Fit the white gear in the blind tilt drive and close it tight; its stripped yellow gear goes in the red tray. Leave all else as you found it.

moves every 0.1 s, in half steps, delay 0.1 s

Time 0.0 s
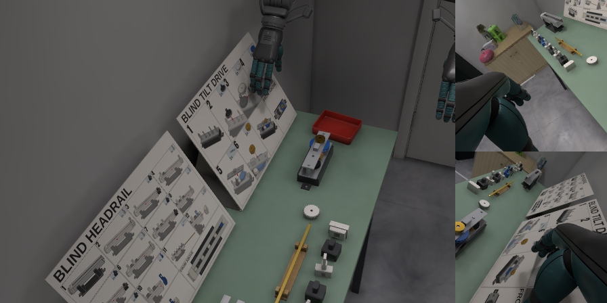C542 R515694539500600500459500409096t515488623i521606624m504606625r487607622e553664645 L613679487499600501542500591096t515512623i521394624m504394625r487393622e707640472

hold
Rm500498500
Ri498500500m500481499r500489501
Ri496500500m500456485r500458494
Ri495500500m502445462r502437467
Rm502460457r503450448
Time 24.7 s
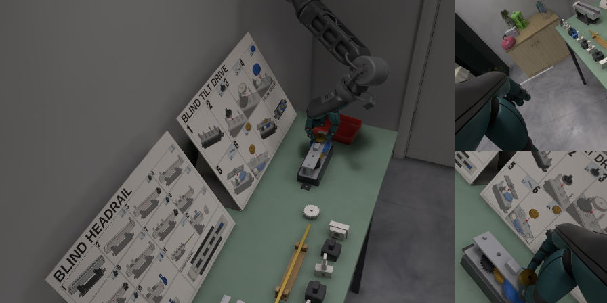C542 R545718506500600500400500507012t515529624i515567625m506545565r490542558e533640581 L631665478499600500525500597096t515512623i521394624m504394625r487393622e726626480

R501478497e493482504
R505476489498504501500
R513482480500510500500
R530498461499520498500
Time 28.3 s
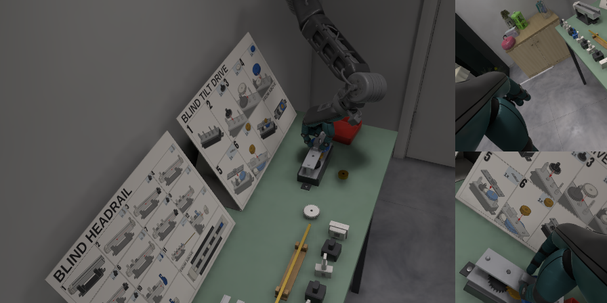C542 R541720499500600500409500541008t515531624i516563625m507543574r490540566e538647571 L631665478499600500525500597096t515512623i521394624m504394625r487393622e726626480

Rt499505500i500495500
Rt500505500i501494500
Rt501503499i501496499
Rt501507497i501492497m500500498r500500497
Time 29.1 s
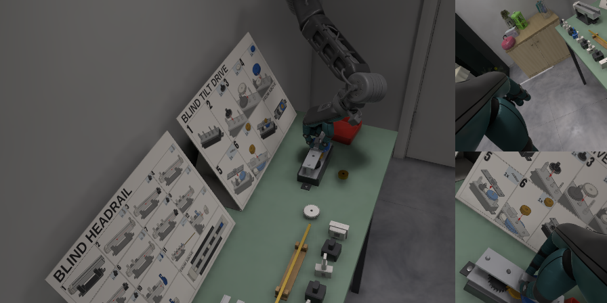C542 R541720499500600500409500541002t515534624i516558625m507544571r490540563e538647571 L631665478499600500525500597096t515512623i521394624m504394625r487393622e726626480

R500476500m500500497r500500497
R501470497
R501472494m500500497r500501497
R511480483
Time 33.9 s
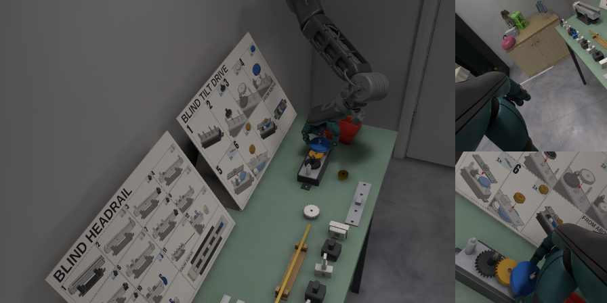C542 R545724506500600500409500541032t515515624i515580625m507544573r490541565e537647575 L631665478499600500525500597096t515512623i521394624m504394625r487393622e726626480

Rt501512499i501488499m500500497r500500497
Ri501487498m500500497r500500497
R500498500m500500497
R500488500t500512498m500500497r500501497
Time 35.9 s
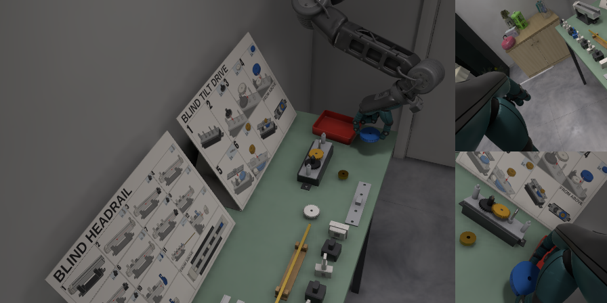C542 R581724511499600500409500541031t515515624i516579626m507544563r490543556e544653564 L631665478499600500525500597096t515512623i521394624m504394625r487393622e726626480

R516554502
R503540501
R500526500t501509499i500491499m500501500
R500512500t500503500i500497500
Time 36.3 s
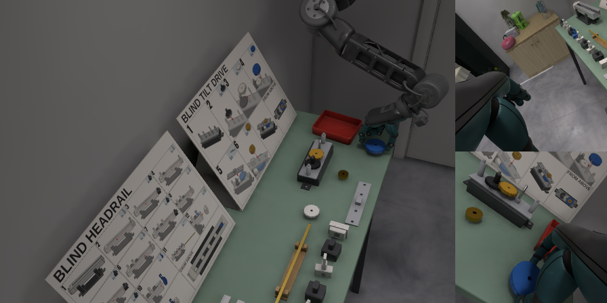C542 R585734512500600500409499541031t515515624i516579626m507544563r490543556e549659562 L631665478499600500525500597096t515512623i521394624m504394625r487393622e726626480

R500504500t500499500i500501500m500499500
Rt500497500i501503500m500499500
Rt500495500i501505500
Rt500494500i500505500m500500505r500499504
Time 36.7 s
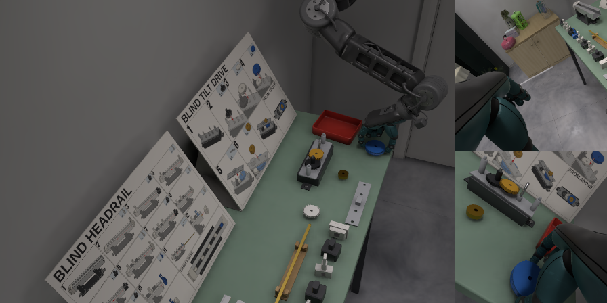C542 R585735512500600500409500541035t515513624i516582626m507544563r490543556e549659562 L631665478499600500525500597096t515512623i521394624m504394625r487393622e726626480

Rt500496500i499503500m500499507r500499505
R499498498t500499500i499500500m500499507r500499505
R500484500m500500506r500499505
R497468499r500499505
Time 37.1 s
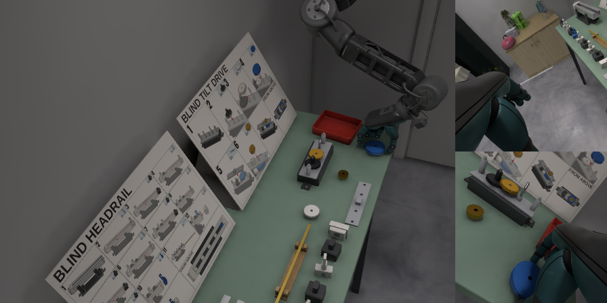C542 R584735512500600500409500541040t515509624i515585626m507543570r490541562e549659562 L631665478499600500525500597096t515512623i521394624m504394625r487393622e726626480

R480448494m500501503
R461434488t500504500i500496500
R439434483e466454513
R424444478t500501500i500501500e465450516
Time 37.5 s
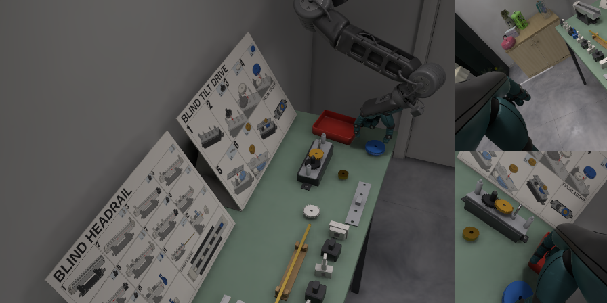C542 R579723510500600500409500541037t515511624i515583626m507544574r490540566e545655563 L631665478499600500525500597096t515512623i521394624m504394625r487393622e726626480

R413454473t500506500i500496500m500500499r500500499
R408464472t500499500i500500499m499500500r500500501
R405480472t501503500i501495499r500500499
R405494472t500499500i500501500m500500501r500500501
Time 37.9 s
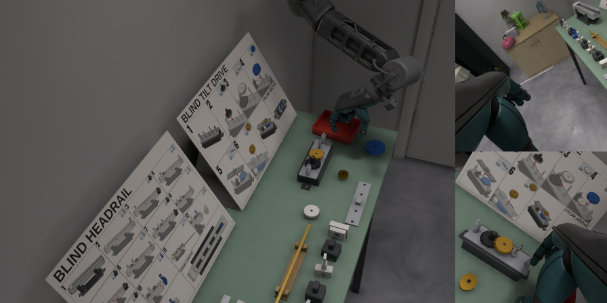C542 R560714504500600500409500541033t515513624i515580625m506544574r490540566e538645568 L631665478499600500525500597096t515512623i521394624m504394625r487393622e726626480

R417516476
R432536480t500499500i500501500
R458550487
R481552493e506508491
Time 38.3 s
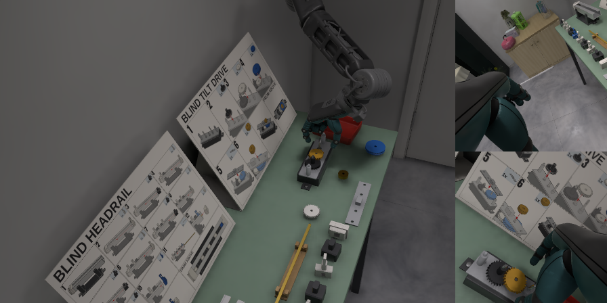C542 R543719499500600501409500541034t515513624i515580625m506544575r490540566e537643570 L631665478499600500525500597096t515512623i521394624m504394625r487393622e726626480

R496540498e506508491
R497524499t500506500i499494500
R499514503t500512500i499488500
R501506502t500512500i500488500
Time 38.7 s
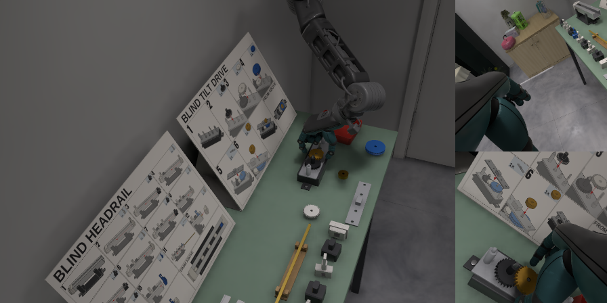C542 R541726499500600500409500541029t515516624i515577625m506544575r490540566e538645568 L631665478499600500525500597096t515512623i521394624m504394625r487393622e726626480

Rt500507500i500493500
Rt500502499i501497499m500500499r500500499
Rt501506498i502493498m500500497r500500497
Rt501509498i502490498
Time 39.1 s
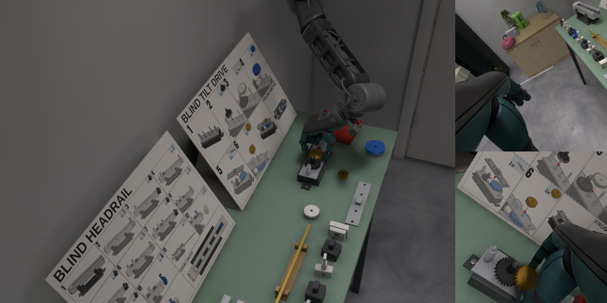C542 R542727499500600500409500541021t515522624i515571625m506544574r490541566e538645568 L631665478499600500525500597096t515512623i521394624m504394625r487393622e726626480

Rm500500497r500500497
Rt501511498i501489498m500500497r500500497
Rm500500497r500500497
R500488500m500500497r500500497
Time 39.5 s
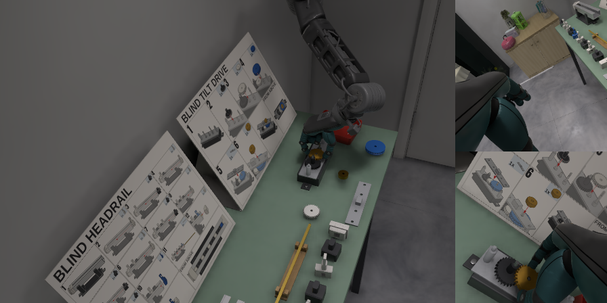C542 R542727499500600500409500541020t515522624i516570625m507544570r490541562e538645568 L631665478499600500525500597096t515512623i521394624m504394625r487393622e726626480

R500472500m500500497r500501497
R500456500
R500448500m500500497r500501497
R503450505
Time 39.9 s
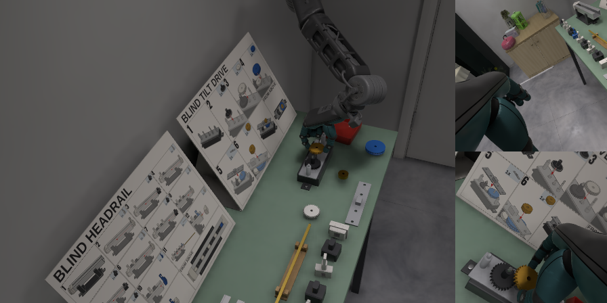C542 R542720499500600500409500541020t515522624i516570625m507544566r490542558e537643569 L631665478499600500525500597096t515512623i521394624m504394625r487393622e726626480

R509460513
R519476536t502510498m500501498r500501499
R533490557
R543504577
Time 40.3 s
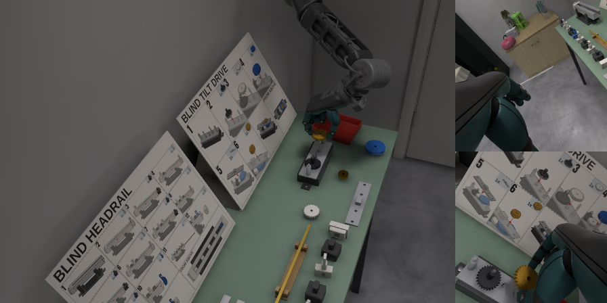C542 R545713504500600500409500541020t516522624i516570625m507544564r490542556e535640573 L631665478499600500525500597096t515512623i521394624m504394625r487393622e726626480

R549514585e489488541
R548524588e490490540
R546528585e494496535
R544536578
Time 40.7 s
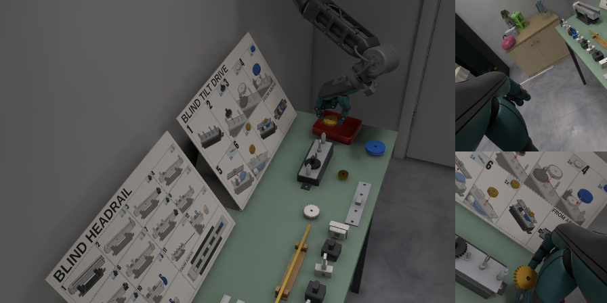C542 R555716522500600500409500541020t516522624i516570625m507545563r490543556e532638582 L631665478499600500525500597096t515512623i521394624m504394625r487393622e726626480

R540540567
R527540549
R516534528
R508520512
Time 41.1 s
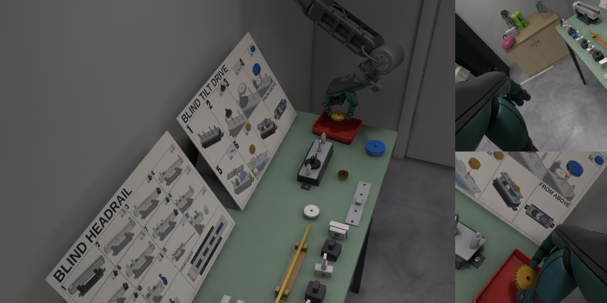C542 R562724536500600500409500541020t516522624i516570625m507545563r490543556e532640587 L631665478499600501525500597096t515512623i521394624m504394625r487393622e726626480

hold
hold
hold
R497498499
hold
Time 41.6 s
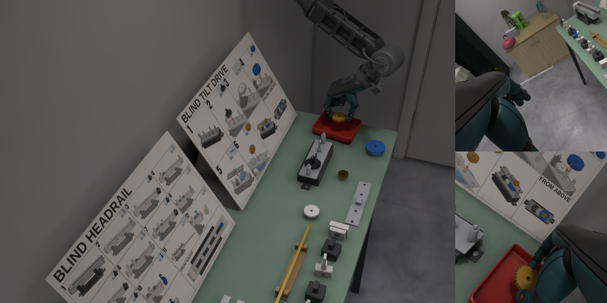C542 R563726536500600500409500541020t516522624i516570625m507545563r490543556e533641587 L631665478499600500525500597096t515512623i521394624m504394625r487393622e726626480

R497510502
R495526503
R497536502
R500538500
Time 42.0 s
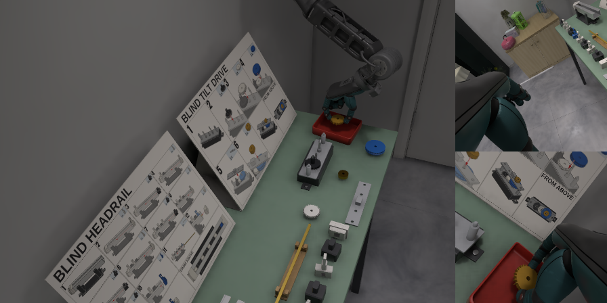C542 R562729537500600500409500541020t516522624i516570625m507545563r490543556e533641587 L631665478499600500525500597096t515512623i521394624m504394625r487393622e726626480

R500530500
R500520500t500508499i500492499
R500510500t500503500i500497500
R500506500t500499500i500501500
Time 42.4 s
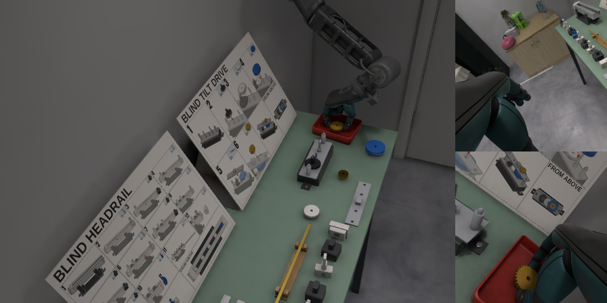C542 R562735537500600500409500541021t516522624i515571625m507545563r490543556e534644586 L631665478499600500525500597096t515512623i521394624m504394625r487393622e726626480

Rt500497500i501503500
Rt500495500i500505500
R500500500t500493500i500507500m500499505r500498504
Rt500495500m500498507r500497506
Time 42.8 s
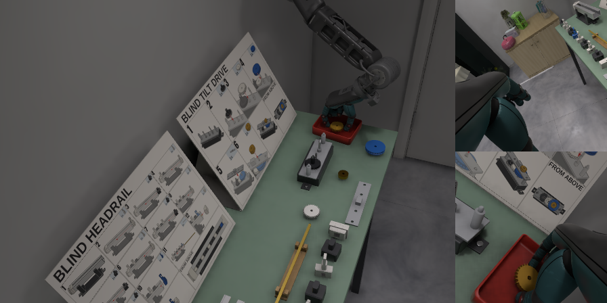C542 R562735537500600500409500541027t516518624i515575626m507545563r490543556e534645586 L631665478499600500525500597096t515512623i521394624m504394625r487393622e726626480

Rm500498507r500498508
R500496500m500500506
R500482500t499500500r500500504
R498464497t499499500i499501500m500501503
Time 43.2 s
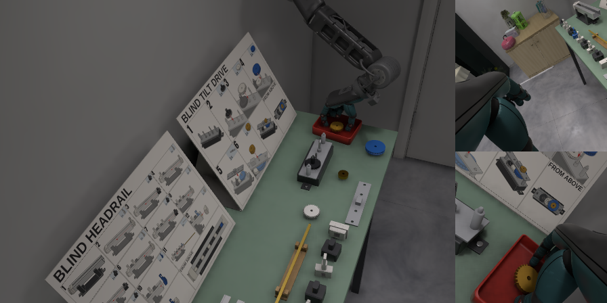C542 R562735537500600500409500541032t516514624i515579625m507543572r490540564e534645586 L631665478499600500525500597096t515512623i521394624m504394625r487393622e726626480

R492446477500496500500i500501500
R485434455500492500500i500501500
R477438432500490500500e495478477
R470450414500488500500
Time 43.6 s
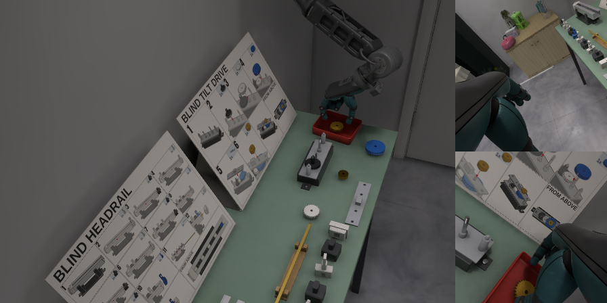C542 R560723530500600500407500537033t515514624i515580625m507544574r490540566e533641586 L631665478499600500525500597096t515512623i521394624m504394625r487393622e726626480

R467464402500488500500
R466474400500488500500
R465480399500488500500
R465484399498490501500
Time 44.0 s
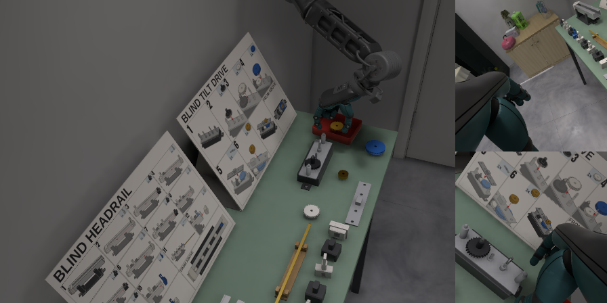C542 R552715509500600500404500529033t515513624i515580625m507544574r490540566e534640578 L631665478499600500525500597096t515512623i521394624m504394625r487393622e726626480

R465490396498490501500e518506440
R466496398500488500500e521504438
R466502398500488500500e528508436
R465510399498488501500e532508436
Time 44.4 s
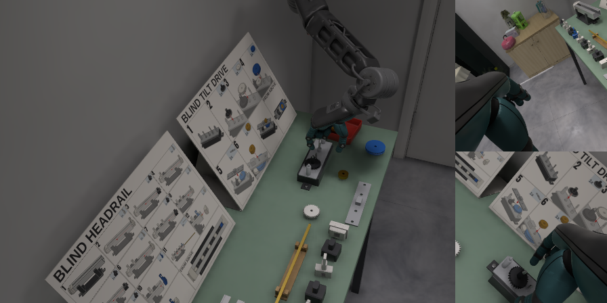C542 R545714487500600501402500521033t515513624i515580625m507544574r490540566e538642565 L631665478499600500525500597096t515512623i521394624m504394625r487393622e726626480

R465518399498488501500e539510431
R466526400498488501500e546512431
R471540412498490501500e553516434
R476552427498490501500e554518440
